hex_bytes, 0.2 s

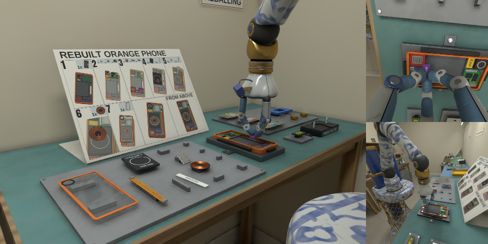R 193 212 711, 0 100 0, -25 0 97, 2, tips 0 -10 147, 8 6 147, -7 4 146. Camera 265, 0 26 97, 100 0 0

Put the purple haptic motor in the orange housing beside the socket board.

6D68418317F980F79DFFB800800800800800800800800800
